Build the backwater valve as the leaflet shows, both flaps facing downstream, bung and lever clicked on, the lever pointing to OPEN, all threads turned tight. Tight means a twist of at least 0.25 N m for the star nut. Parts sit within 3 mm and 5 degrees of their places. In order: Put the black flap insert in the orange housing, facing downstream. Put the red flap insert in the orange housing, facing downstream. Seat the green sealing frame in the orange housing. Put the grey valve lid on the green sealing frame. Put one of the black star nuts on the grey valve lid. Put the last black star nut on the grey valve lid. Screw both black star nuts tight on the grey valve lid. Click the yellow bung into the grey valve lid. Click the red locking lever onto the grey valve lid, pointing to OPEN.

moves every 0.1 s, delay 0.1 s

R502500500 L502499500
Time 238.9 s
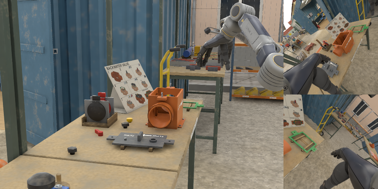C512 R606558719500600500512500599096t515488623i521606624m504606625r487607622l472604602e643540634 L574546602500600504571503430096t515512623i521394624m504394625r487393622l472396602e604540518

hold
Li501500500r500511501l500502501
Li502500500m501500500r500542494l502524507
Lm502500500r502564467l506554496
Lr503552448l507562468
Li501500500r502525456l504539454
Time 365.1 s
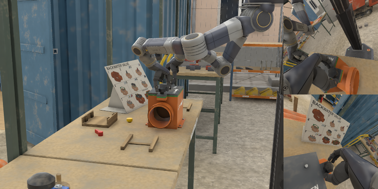C512 R541584730500600500450500586044t516518625i524576626m506577625r490540558l478540553e613566744 L525584668500600500419500442043t517483624i524425626m507424626r490459558l478459553e554527603

R502500500499447500500r500500504 L502499500500449500500l500500503
R502499499500446500500r500500502 L503498500500448500500i500501500r500500504l500500503e530515462
R502498499500447501500r500500502l500500502 L502499500500448500500r500500502l500500502
R501499500499448501500i499500500r500500502l500500502e514497516 L501500500501450500500r500500502e529516477
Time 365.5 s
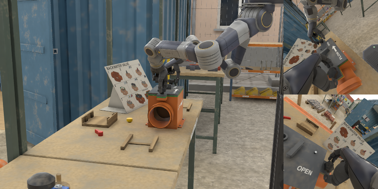C512 R541584730501600500403501525047t515516625i524577626m506578625r490540563l479539558e628570749 L525584668500600499483499402047t515484624i524422626m507423626r490460564l478460557e565534587

R500500501499450501500r500500502 L500500501501452500500e527521487
R500500502500452501500r500500502 L500500501500453500500l501500501
R500499501500452500500 L501499501499454500500
R501499501499453500500 L501499501500454500500
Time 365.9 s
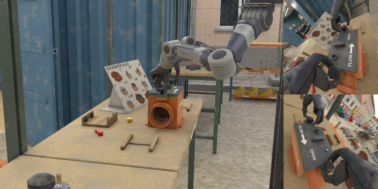C512 R541584730500600501413500452047t515516625i523578625m506578625r490540565l479539559e631567758 L525584668500600500553499415046t515484624i524423626m507422626r490460566l479460559e576542579

R501499500499452500500 L501499500500453500500
R501499500499449500500 L501500499499450500500
R501499500500446500500 L500500499499448500500
R501499500500446500500 L500500499499447500500
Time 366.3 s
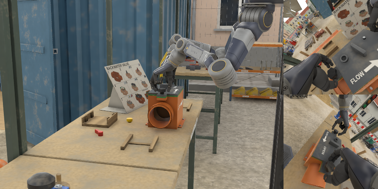C512 R541584731500600500471500404047t515516625i523578625m506578625r490540566l479539559e619557769 L525584668501600501596500473046t515484624i524423626m507422626r490460566l479460559e580552588

R501499499500446500500t500506500i500495500m500495500 L500501499499446500500t500495500i500507500m499505500e482508549
R501499499500446500500 L501501499499447500500
R501499499499455500500i500495500m500495500 L502500499498456500500t500495500i500507500m500505500l500501501
R501499499499476500500t500505500i500495500m500495500 L503500499498476499500t500496500i500507500m500505500
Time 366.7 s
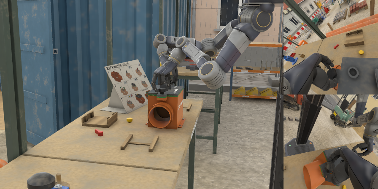C512 R541584730500600500550500413038t515521625i523573625m506573625r490540566l479539559e599542769 L524584668500600501587500549037t515480624i524429626m506427625r490460566l479460559e574557608

Rt500505500i500495500m500495500 Lt500496500i500507500m500505500
Rt500505500i500495500m500498500 Lt500496500i500507500m500505500
Rt500502499i500498499 L503500500500500500500t500498499i499503499m500502499
Rt500509498i500497499m500496499r500500499l500500499 L502500500t500492498i499506498m500504498r500500499l500499498
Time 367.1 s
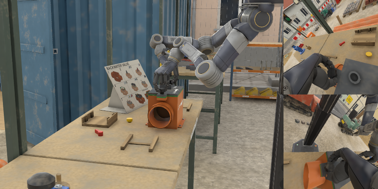C512 R541584730500600500560500420032t515523625i523570626m506571626r490540566l479539559e594539767 L524584668500600500580500560031t516478625i525434627m506430626r490460566l479461560e572557615

Rt501514496i499494498m500493497r500500497l501500497 Lt500486497i498508497m500507497r500500497l501500497
Rt501512497i499495499m500494498 Lt500484496i499509497m500508497l501500497
Ri499494499r500500497 Li499510497r500500497l501500497
R503498499r500500497l501500498 Lt501485497m499508498r500500497
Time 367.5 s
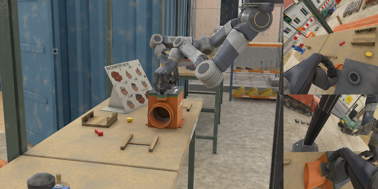C512 R540584730500600500560499420030t515525624i523570625m506570625r490540563l479539557e594539767 L524584668500600500580500561029t515477624i524434626m507431625r490460563l479461557e572557615

R504497499i500494499l500500498e500497503 Ll500500498
R504497499t501512497m500494498r500500497l500500498 Lr500500497l500500498
Rt501515497i500494499m500494498r500500497l500500498
Rt501516497m500493498l500501498 Lr500499497l500499498
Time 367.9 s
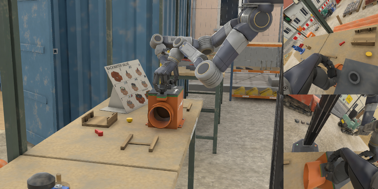C512 R541584730500600500560500420030t515524624i524568625m506569625r490540560l479539554e595539768 L524584668500600500580500561029t515477624i525435626m506431625r490460560l479461554e572557615

Rt502517496i499493499r500501498l500501498 Lt501490498i498507498m501505498l500499498
R503498499500503500500 L502499500500504500500e498497496
R503498499500522500500i499494498r499501498l500501499 L502500500500522500500r499499498l500499498e504498478
R503498499500543500500 L502500499500542500500t500489498m500506498
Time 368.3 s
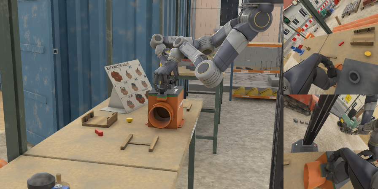C512 R541584730500600500554500416030t515524624i524568626m507569625r491541558l479540552e595539768 L524584668500600500584500554030t516477624i524434626m506431625r491459558l479460552e572556614

R503498499500553500500 L502499499500551500500t500486497i499508498m500506498r499499499l500499499e517498454
R503498500500555500500t504517496r500502499l500501499 L502499499500553500500t500485497i499509498m499507498r500498499
R502498500500555500500 L501500499501553500500t500484497l500499500e513486456
R502498500500555500500t506516496m499491497 L501500499501552500500t500484496
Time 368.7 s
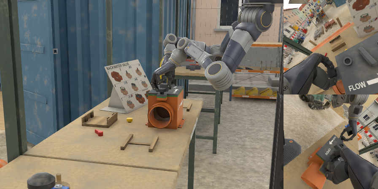C512 R541584730500600500479500402029t513525624i524569625m507571626r490542556l478542551e613552771 L525584668501600499598499480029t516477624i524435626m506431625r490458556l478459551e578555595

R502498500500553500500 L501499499500550501500m500507498
R502498500500551500500 L500500499500548500500
R502498500500549500500t504514496i499491498 L499500498501547500500
R502498501500548500500 L499500498501546500500
